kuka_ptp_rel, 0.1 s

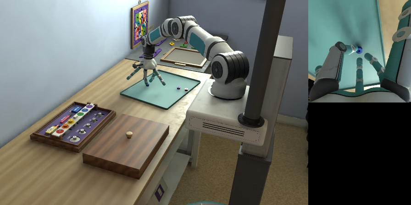R joints 42 73 48 0 59 42, 592 -481 37, 0 0 -100, 9 -100 0, 28, tips 0 -22 146, 113 -37 129, 13 17 147, -13 18 147, -113 -37 129. Torso joints 733. Base. Camera -75 1198 866, 30 -83 -48, -93 -36 4

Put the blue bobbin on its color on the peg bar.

PTP_REL {A1 -0.05, A2 0.24, A3 0.05, A4 0.00, A5 -0.28, A6 0.05}
GRIP(28.4)
